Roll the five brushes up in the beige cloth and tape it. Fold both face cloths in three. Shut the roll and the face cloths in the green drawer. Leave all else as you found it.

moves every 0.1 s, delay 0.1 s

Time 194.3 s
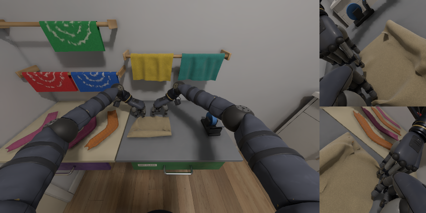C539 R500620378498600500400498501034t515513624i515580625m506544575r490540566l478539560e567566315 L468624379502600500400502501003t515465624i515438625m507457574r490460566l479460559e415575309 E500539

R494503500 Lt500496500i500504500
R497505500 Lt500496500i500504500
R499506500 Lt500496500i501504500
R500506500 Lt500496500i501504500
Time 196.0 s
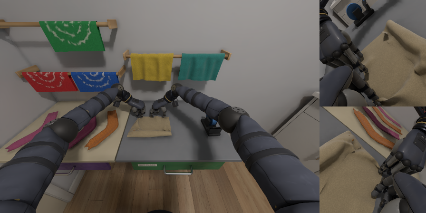C539 R498623378498600500400498501034t515513624i515580625m506544575r490540566l478539560e565567315 L468624379502600500400502501000t515461625i517447626m507457568r490460561l479460555e415575309 E500539

Lm500500497r500499497l500500498
Lm500500497l500499498
hold
Lm500499498r499499499l500499499
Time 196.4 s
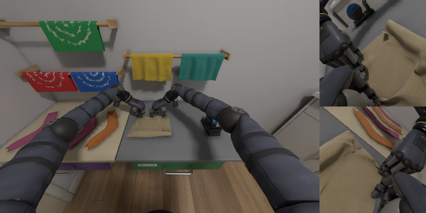C539 R498623378498600500400498501034t515513624i515580625m506544575r490540566l478539560e565567315 L468624379502600500400502501000t515461625i516446626m507456564r490459557l478459552e415575309 E500539

Lr499499499l500499499
Lm500499499
Lr500499499
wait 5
R503500500
R506500500
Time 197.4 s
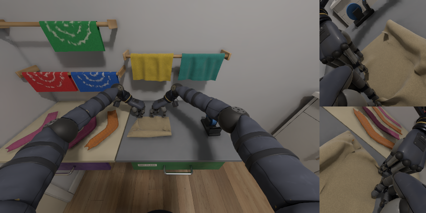C539 R498623378498600500400498501034t515513624i515580625m506544575r490540566l478539560e565567315 L468624379502600500400502501000t515461625i516446626m507455563r490457556l478458551e415575309 E500539

R506501499
R505501500
R503502500
R501502500
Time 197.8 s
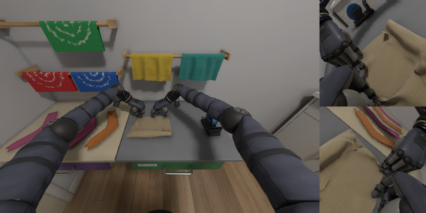C539 R500624378498600500400498501034t515513624i515580625m506544575r490540566l478539560e567568315 L468624379502600500400502501000t515460625i516446626m507455563r490457556l478458551e415575309 E500539

R500502500
R500502500
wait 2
Rt500507500i499493500
Rt500512500i499488500
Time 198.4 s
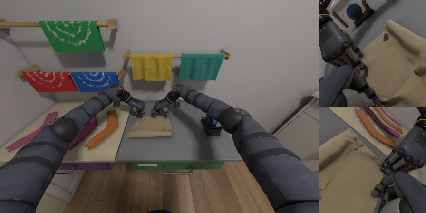C539 R500624378498600500400498501034t515513624i515580625m506544575r490540566l478539560e567568315 L468624379502600500400502501000t515460625i516446626m507455563r490457556l478458551e415575309 E500539

Ri500488500
Rt501511500i501487500
Rt500510500i500494500
Rt500505500i500495500
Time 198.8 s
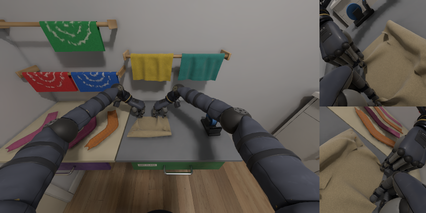C539 R501624378498600500400498501013t515526624i515565626m506544574r490540566l478539560e567568315 L468624379502600500400502501000t515460625i516446626m507455563r490457556l478458551e415575309 E500539

Rt501504499i501493498m500500499r500500499l501500499
Rt501510497i502486496m500500497r500500497l501500497
Rt502515495i503483494
Rm500500497r500500497l501500497
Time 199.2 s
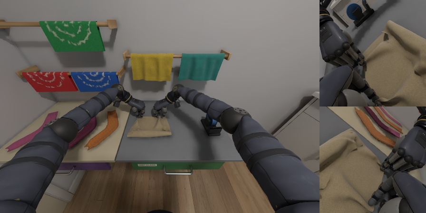C539 R500625378498600500400498501000t515535623i517554623m506544572r490540564l479539558e567568315 L468624379502600500400502501000t515460625i516446626m507455563r490457556l478458551e415575309 E500539

Rt501506498i501494498m500500497r500500497l501500497
Rt500503499i500497499m500500497r500500497
Rt500501500i500498500m500500497r500500497l500500498
Rt500499501i500501501m500500497r500500497l500500498
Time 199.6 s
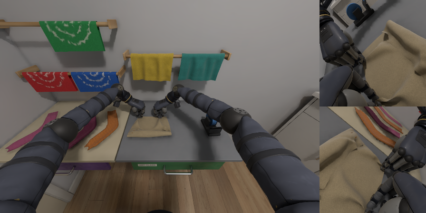C539 R500625378498600500400498501000t516539622i517550622m507544569r490540561l479539555e567568315 L468624379502600500400502501000t515460625i516446626m507455563r490457556l478458551e415575309 E500539

Rt500498501i500502501m500500497
Rt500498501i500502501m500500497r500501499l500501499
Rt500497501i499502501m500500499r499502500l500501500
Ri499503501m500500502r499501502l500501502
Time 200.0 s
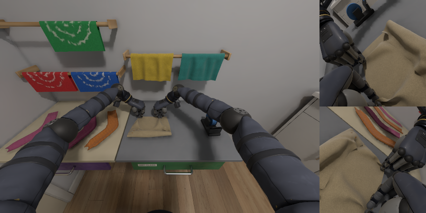C539 R500625378498600500400498501000t515537623i517552623m507544565r490540558l479540553e567568315 L468624379502600500400502501000t515460625i516446626m507455563r490457556l478458551e415575309 E500539

Ri499502501m500500504r500500503l500500503
Rt500497501i500502501m500500504r500500503
Rm500500503r500500503l500499502
Rm500500503
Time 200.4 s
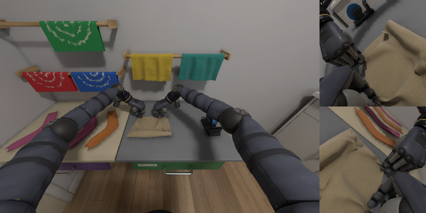C539 R500624378498600500400498501000t515535624i516555625m507544570r490541562l478540556e567568315 L468624379502600500400502501000t515460625i516446626m507455563r490457556l478458551e415575309 E500539

Rl501499502
Rr500500501
Rm500500501r500500501
hold
Rr500500501
Rl500500501
Rm500500501
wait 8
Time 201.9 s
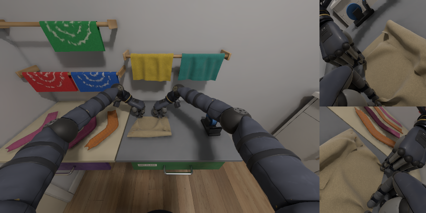C539 R500624378498600500400498501000t515535624i517555625m507544573r490541565l479539559e567568315 L468624379502600500400502501000t515460625i517446626m507455563r490457556l478458551e415575309 E500539

hold
hold
hold
hold
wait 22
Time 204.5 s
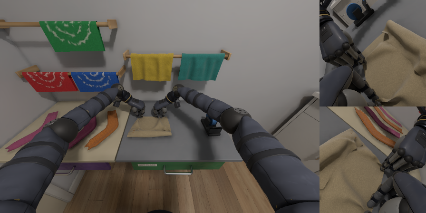C539 R500624378498600500400498501000t515535624i517555625m507544573r490541565l479539559e567568315 L468624379502600500400502501000t515460625i517446626m507455563r490457556l478458551e415575309 E500539

hold
hold
hold
hold
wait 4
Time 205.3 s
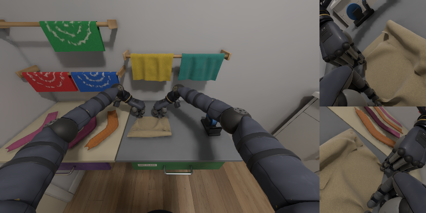C539 R500624378498600500400498501000t515535624i517555625m507544573r490541565l479539559e567568315 L468624379502600500400502501000t515460625i517446626m507455563r490457556l478458551e415575309 E500539

hold
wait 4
R500498500
R501495500
R506493500
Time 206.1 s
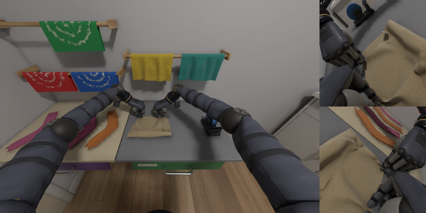C539 R501624378498600500400498501001t515534624i517555625m507544573r490541565l479539559e567568315 L468624379502600500400502501000t515460625i517446626m507455563r490457556l478458551e415575309 E500539

R511494500t500499500i499506500m500500501r500499501l500500501
R518496500
R522499500
R520500499e516499496
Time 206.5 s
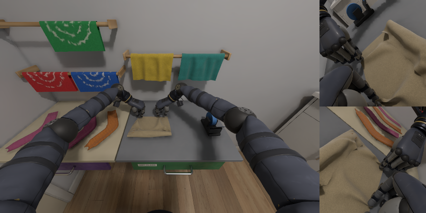C539 R507622378498600500400498501005t515533624i516560625m507544574r490540566l478539560e573568314 L468624379502600500400502501000t515460625i517446626m507455563r490457556l478458551e415575309 E500539

R515500499e512497497
R508499500
R502500500
hold
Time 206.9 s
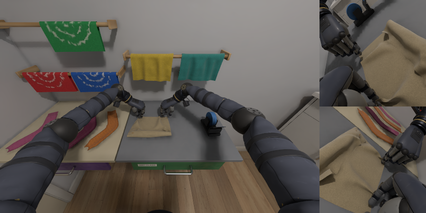C539 R512622378498600500400498501005t515533624i516561625m507544574r490540566l478539560e576567314 L468624379502600500400502501000t515460625i517446626m507455563r490457556l478458551e415575309 E500539

hold
Rt500504500i501504500
hold
Ri501508502
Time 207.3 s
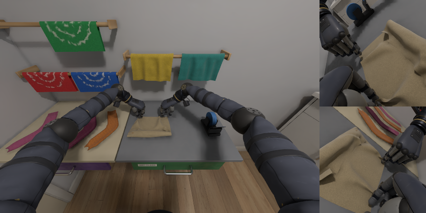C539 R512622378498600500400498501004t515535624i517564625m507544574r490540566l478539560e576567313 L468624379502600500400502501000t515460625i517446626m507455563r490457556l478458551e415575309 E500539

Ri502508502
Ri502508501
Ri502508501
Ri502508501
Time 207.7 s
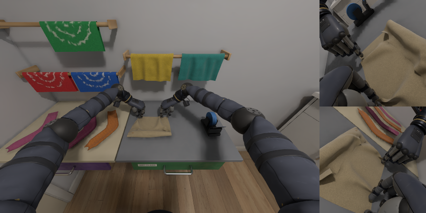C539 R512622378498600500400498501008t515536624i519574627m507544574r490540566l478539560e576567313 L468624379502600500400502501000t515460625i517446626m507455563r490457556l478458551e415575309 E500539

Ri502508500
Ri501508500
Ri500508500
Ri500508500
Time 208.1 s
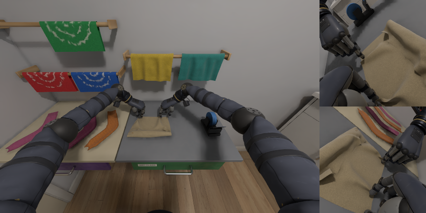C539 R512622378498600500400498501013t515536624i520585627m507544574r490540566l478539560e576567313 L468624379502600500400502501000t515460625i517446626m507455563r490457556l478458551e415575309 E500539

Ri500508499
Ri500507499
hold
hold
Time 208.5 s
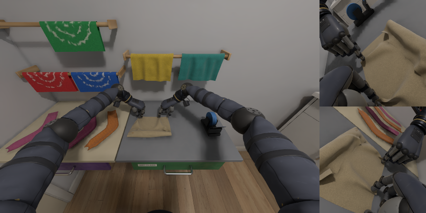C539 R512622378498600500400498501018t515536624i520594627m507544574r490540566l478539560e576567313 L468624379502600500400502501000t515460625i517446626m507455563r490457556l478458551e415575309 E500539

Ri500501500
Ri500501500
Rt500501500i500501500
Ri500502500
hold
Ri500502500
Ri501503499
Ri501503499
hold
Ri500499500
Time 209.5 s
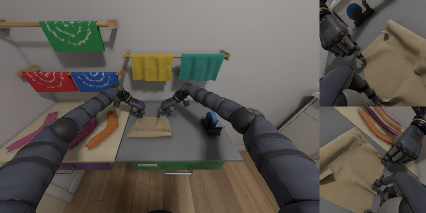C539 R512622378498600500400498501019t515537624i521598626m507544574r490540566l478539560e576567313 L468624379502600500400502501000t515460625i517446626m507455563r490457556l478458551e415575309 E500539

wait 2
Ri500498501
hold
Ri499500500
Ri500503499
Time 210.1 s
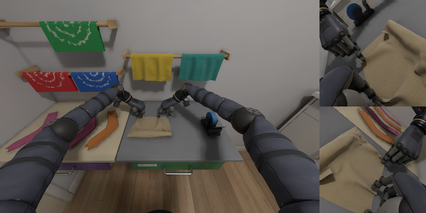C539 R512622378498600500400498501018t515537624i521597627m507544574r490540566l478539560e576567313 L468624379502600500400502501000t515460625i517446626m507455563r490457556l478458551e415575309 E500539

hold
Ri500501500
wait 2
Ri500501500
Ri500502500
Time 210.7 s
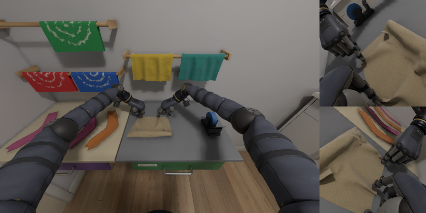C539 R512622378498600500400498501020t515537624i521600626m507544574r490540566l478539560e576567313 L468624379502600500400502501000t515460625i517446626m507455563r490457556l478458551e415575309 E500539

Ri500503499
Ri500503499
hold
hold
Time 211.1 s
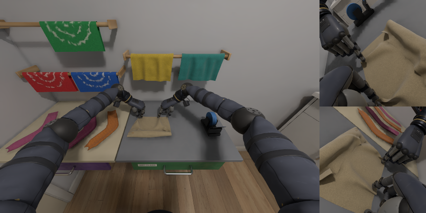C539 R512622378498600500400498501020t515537624i521601626m507544574r490540566l478539560e576567313 L468624379502600500400502501000t515460625i517446626m507455563r490457556l478458551e415575309 E500539

hold
hold
hold
hold
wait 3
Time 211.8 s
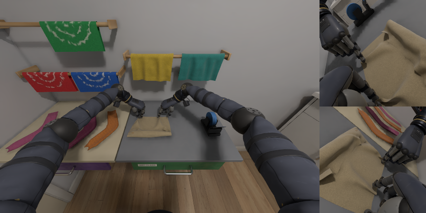C539 R512622378498600500400498501021t515537624i521602625m507544574r490540566l478539560e576567313 L468624379502600500400502501000t515460625i517446626m507455563r490457556l478458551e415575309 E500539

hold
hold
hold
hold
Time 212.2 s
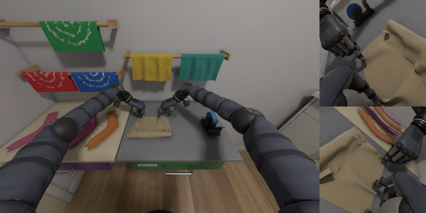C539 R512622378498600500400498501021t515537624i521602625m507544574r490540566l478539560e576567313 L468624379502600500400502501000t515460625i517446626m507455563r490457556l478458551e415575309 E500539

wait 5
R497500500
R494501500
R492501500
R492501500
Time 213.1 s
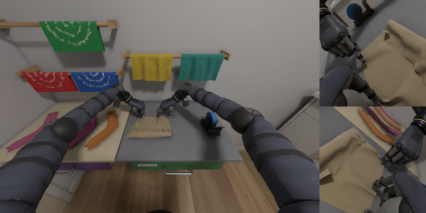C539 R510622378498600500400498501021t515537624i521602625m507544574r490540566l478539560e574567314 L468624379502600500400502501000t515460625i517446626m507455563r490457556l478458551e415575309 E500539

hold
hold
hold
R500500500
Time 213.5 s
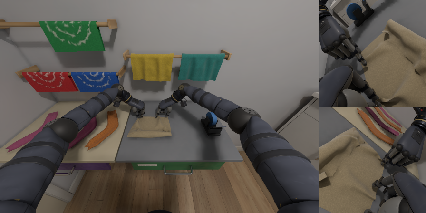C539 R509623378498600500400498501021t515537624i521602625m507544574r490540566l478539560e573567314 L468624379502600500400502501000t515460625i517446626m507455563r490457556l478458551e415575309 E500539

R500501500500500501500
R500503500
R501503500500500501500
R501502500
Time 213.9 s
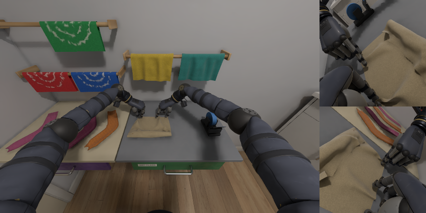C539 R509624378497600500400497501021t515537624i521602625m507544574r490540566l478539560e573568314 L468624379502600500400502501000t515460625i517446626m507455563r490457556l478458551e415575309 E500539

R501502499500500501500
R501503499
hold
R500501500
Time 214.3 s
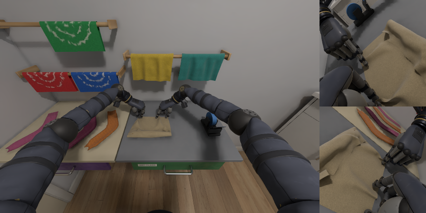C539 R509624378495600500400495501020t515538624i521602625m507544574r490540566l478539560e574569314 L468624379502600500400502501000t515460625i517446626m507455563r490457556l478458551e415575309 E500539

hold
hold
hold
hold
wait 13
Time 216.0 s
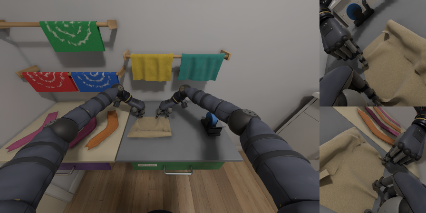C539 R509624378496600500400496501020t515538624i521602625m507544574r490540566l478539560e574569314 L468624379502600500400502501000t515460625i517446626m507455563r490457556l478458551e415575309 E500539

hold
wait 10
R499501500500500501500
R497501500
R495501500
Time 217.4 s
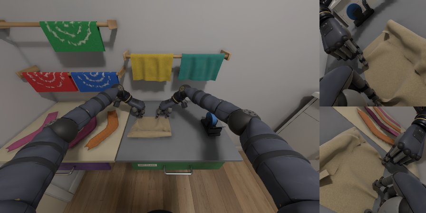C539 R509624378495600500400495501020t515538624i521602625m507544574r490540566l478539560e573569314 L468624379502600500400502501000t515460625i517446626m507455563r490457556l478458551e415575309 E500539

R493501500
R493501500
R493501500
R493501500500500501500
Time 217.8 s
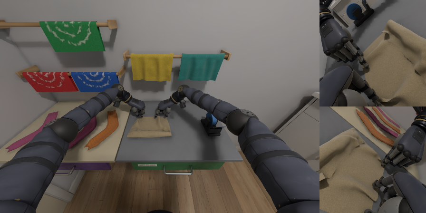C539 R506624378495600500400495501020t515538624i521602625m507544574r490540566l478539560e571569314 L468624379502600500400502501000t515460625i517446626m507455563r490457556l478458551e415575309 E500539

R493501500
R493501500
R493501500
R494501500
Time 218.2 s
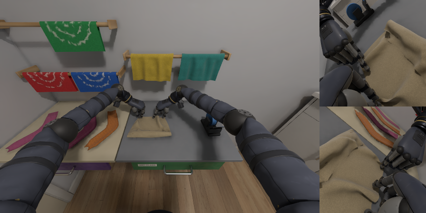C539 R503624378494600500400494501020t515538624i521602625m507544574r490540566l478539560e569570314 L468624379502600500400502501000t515460625i517446626m507455563r490457556l478458551e415575309 E500539

R495501500500500501500
hold
hold
hold
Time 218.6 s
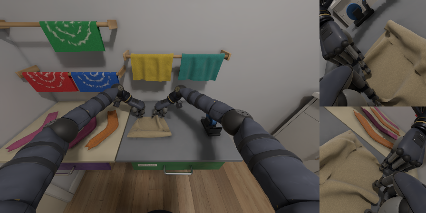C539 R501624378494600500400494501020t515538624i521602625m507544574r490540566l478539560e568570315 L468624379502600500400502501000t515460625i517446626m507455563r490457556l478458551e415575309 E500539

hold
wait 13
R499501500t499498501i494498500
Rt499500501i494496500
R498501500i496496500
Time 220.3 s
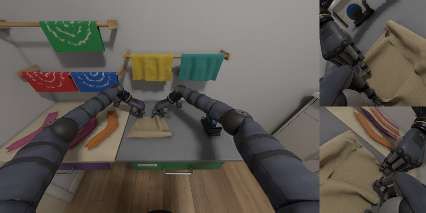C539 R501624378493600500400493501020t515537624i517600626m507544574r490540566l478539560e568570315 L468624379502600500400502501000t515460625i517446626m507455563r490457556l478458551e415575309 E500539

R497501500t500502500i499499499
R496501501t500503500
R497501501t500503500i500504498
R497501500t500503500i500504498
